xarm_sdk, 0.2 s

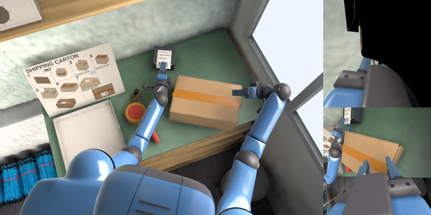R 699 -146 195, 13 62 -77, 60 -67 -44, 50. L 751 261 81, 92 29 -26, -25 -8 -97, 34. Base. Camera 40 -16 1416, 34 14 -93, 37 -93 0
right.set_servo_cartesian([699.2, -145.8, 194.6, -150.1, -27.3, 26.9])
right.set_gripper_position(454)
left.set_servo_cartesian([750.9, 261.3, 80.8, -105.1, 0.1, -72.4])
left.set_gripper_position(306)
base.move(0.0, 0.0, 0.0)

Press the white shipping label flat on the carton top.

right.set_servo_cartesian([699.2, -145.8, 194.5, -150.1, -27.3, 26.9])
left.set_servo_cartesian([750.3, 260.9, 81.3, -105.1, 0.1, -72.4])
left.set_gripper_position(0)
base.move(0.1, -0.1, 0.0)
